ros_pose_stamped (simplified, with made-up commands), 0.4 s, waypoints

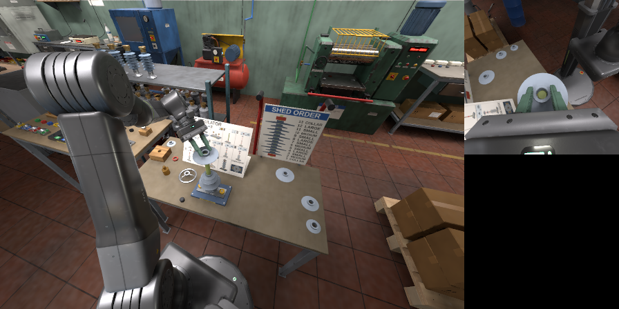R 186 -435 318, -67 21 -71, 30 95 0, 34. Base. Head -62 45. Camera -132 -75 763, 33 -63 -71, -89 -46 0
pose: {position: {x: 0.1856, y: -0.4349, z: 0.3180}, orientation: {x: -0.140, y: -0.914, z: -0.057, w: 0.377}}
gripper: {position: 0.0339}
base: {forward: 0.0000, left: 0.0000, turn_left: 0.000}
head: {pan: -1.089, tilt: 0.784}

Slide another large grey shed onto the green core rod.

pose: {position: {x: 0.1850, y: -0.4349, z: 0.2597}, orientation: {x: -0.140, y: -0.914, z: -0.058, w: 0.376}}
gripper: {position: 0.0261}
